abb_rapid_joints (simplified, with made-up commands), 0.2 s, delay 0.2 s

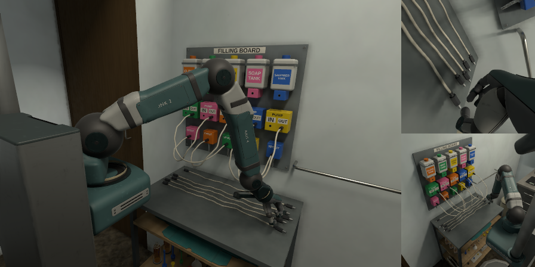R joints 40 58 105 -25 -36, 499 -376 47, -9 -39 -92, 98 -20 -1, 5, tips 18 32 107, 18 62 108, 7 43 74. Torso joints 803. Base. Camera -251 -489 591, 82 50 -28, 53 -85 3
MoveAbsJ [39.8,58.1,105.0,-25.4,-36.4], v10, fine, tool0;
g_MoveTo 5.3;
Set_thumb [17.5,32.1,106.8];
Set_index [18.0,61.6,107.8];
Set_middle [6.5,43.3,74.3];
Set_torso [802.6];
Set_base [0.0,0.0,0.0];

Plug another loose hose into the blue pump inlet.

MoveAbsJ [38.3,60.7,101.0,-24.6,-35.8], v80, fine, tool0;
g_MoveTo 5.2;
Set_thumb [17.9,32.1,106.2];
Set_index [18.3,61.4,108.1];
Set_middle [6.5,43.4,74.5];
Set_base [-0.1,0.0,0.0];
